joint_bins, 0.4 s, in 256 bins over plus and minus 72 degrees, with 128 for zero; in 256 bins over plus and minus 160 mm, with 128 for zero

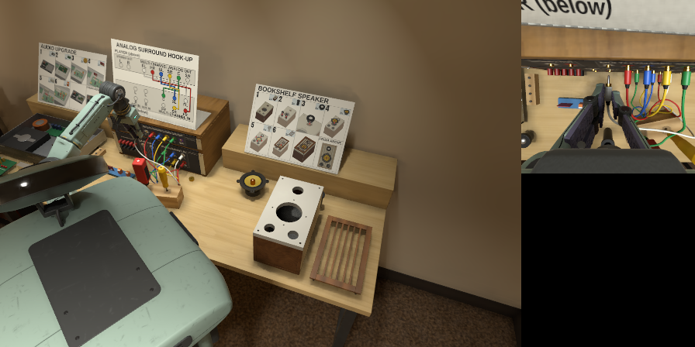R joints 0 104 74 65 -95 -95 -8, 761 -393 1018, 13 -23 -96, -86 -50 0, 11. Torso joints 607. Base. Camera -506 -9 1921, 56 -47 -68, -64 -76 1

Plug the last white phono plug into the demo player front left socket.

127 126 128 130 129 129 128 0 128 128 128 128
